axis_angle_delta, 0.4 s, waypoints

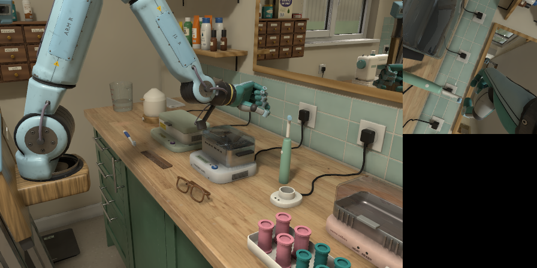R 793 -219 222, 72 -60 -34, 65 76 4, 18, tips 17 24 106, 17 70 107, 6 43 74, -10 40 66, -22 40 59. Camera 162 -920 483, 47 82 -34, 87 -50 0

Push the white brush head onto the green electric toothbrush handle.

position: -0.8 0.7 2.8; rotation: 0.41 0.89 -0.18 0.1; gripper: 1.9; thumb: 0.0 0.0 0.0; index: 0.0 0.0 0.0; middle: 0.0 0.0 0.0; ring: 0.0 0.0 -0.1; little: 0.0 -0.1 0.1
